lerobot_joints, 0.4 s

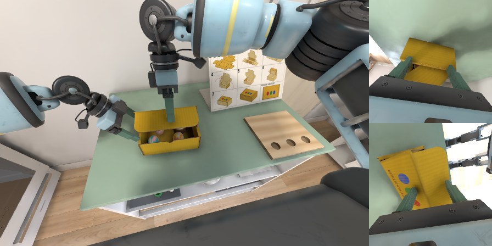R joints 137 15 -97 82 -58 95 -19, 480 -31 189, -29 4 -96, -96 7 29, 72. L joints 127 41 -104 99 -63 54 -45, 525 97 88, -3 -54 -84, 100 -5 0, 89. Torso joints 359. Base. Head -12 50. Camera 205 -16 456, 63 -13 -77, -21 -98 0
{"right_j1.pos": 136.8, "right_j2.pos": 14.7, "right_j3.pos": -96.5, "right_j4.pos": 81.8, "right_j5.pos": -58.0, "right_j6.pos": 94.8, "right_j7.pos": -18.7, "right_grip.pos": 66, "left_j1.pos": 127.5, "left_j2.pos": 40.8, "left_j3.pos": -104.3, "left_j4.pos": 99.0, "left_j5.pos": -63.4, "left_j6.pos": 54.3, "left_j7.pos": -44.8, "left_grip.pos": 81, "t1.pos": 359.2, "forward.pos": 0.0, "left.pos": 0.0, "turn_left.pos": 0.0, "pan.pos": -12.0, "tilt.pos": 50.0}

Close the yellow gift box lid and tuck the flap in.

{"right_j1.pos": 141.6, "right_j2.pos": 18.4, "right_j3.pos": -99.3, "right_j4.pos": 99.3, "right_j5.pos": -73.1, "right_j6.pos": 83.3, "right_j7.pos": -7.2, "right_grip.pos": 56, "left_j1.pos": 127.4, "left_j2.pos": 40.7, "left_j3.pos": -105.0, "left_j4.pos": 99.6, "left_j5.pos": -64.9, "left_j6.pos": 53.5, "left_j7.pos": -44.4, "left_grip.pos": 81, "t1.pos": 358.9, "forward.pos": -0.1, "left.pos": 0.0, "turn_left.pos": 0.0, "pan.pos": -12.2, "tilt.pos": 49.9}
